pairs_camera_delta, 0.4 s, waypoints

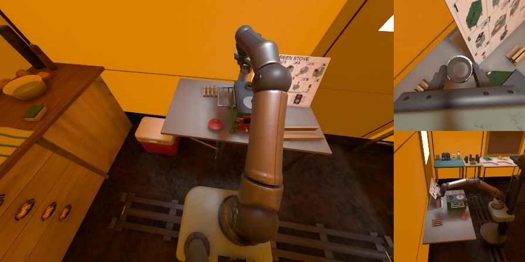R 292 -375 800, 37 23 90, 67 61 -43, 52. Base. Camera 668, 0 -57 -82

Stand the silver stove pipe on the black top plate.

position x=-9 y=-38 z=-129 rotation rx=-0.7 ry=-10.3 rz=-13.3 grip=-10 | base forward=+0 left=+0 turn_left=+0.0
